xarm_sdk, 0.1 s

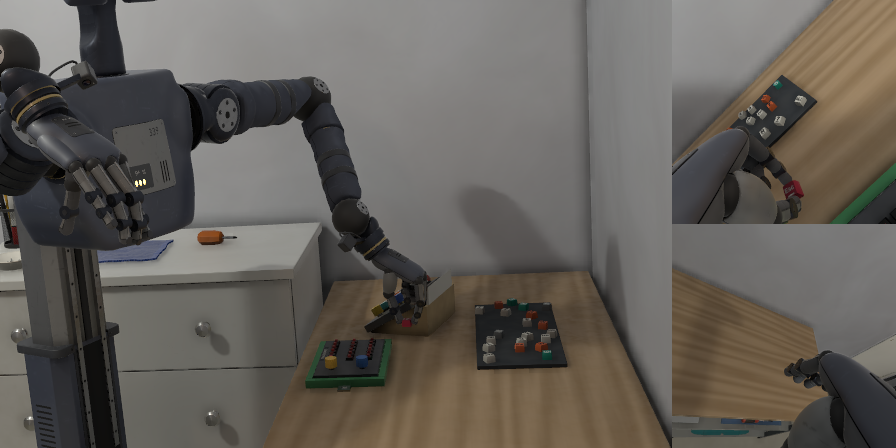R 436 -428 442, 0 0 -100, 100 0 0, 96, tips 15 -12 123, 21 106 124, 4 106 125, -13 107 122, -28 104 102. L 358 423 71, -1 0 -100, -97 -26 1, 5, tips 15 -33 124, 15 -61 126, 7 -44 70, -10 -41 62, -21 -39 56. Base. Camera 1296 -1282 675, -53 83 -21, 85 52 -7
right.set_servo_cartesian([435.6, -428.2, 441.5, -180.0, 0.0, 90.0])
right.set_gripper_position(850)
right.move_thumb(14.9, -12.0, 123.1)
right.move_index(21.1, 105.6, 124.2)
right.move_middle(3.9, 106.3, 125.3)
right.move_ring(-12.6, 106.7, 121.6)
right.move_little(-28.2, 104.4, 102.2)
left.set_servo_cartesian([357.9, 423.2, 70.9, 179.7, 0.3, -74.8])
left.set_gripper_position(41)
left.move_thumb(15.3, -32.5, 124.4)
left.move_index(15.4, -60.5, 125.8)
left.move_middle(6.7, -43.8, 70.1)
left.move_ring(-9.7, -41.0, 62.1)
left.move_little(-21.5, -39.4, 56.2)
base.move(0.0, 0.0, 0.0)

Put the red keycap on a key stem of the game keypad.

right.set_servo_cartesian([435.8, -427.8, 441.6, -180.0, 0.0, 90.0])
left.set_servo_cartesian([310.8, 406.0, 69.5, 179.8, -0.2, -67.0])
left.set_gripper_position(0)
left.move_thumb(15.9, -36.9, 123.5)
left.move_index(16.1, -56.4, 124.8)
left.move_middle(6.7, -43.7, 70.5)
left.move_ring(-9.8, -40.6, 62.3)
left.move_little(-21.1, -39.5, 56.7)
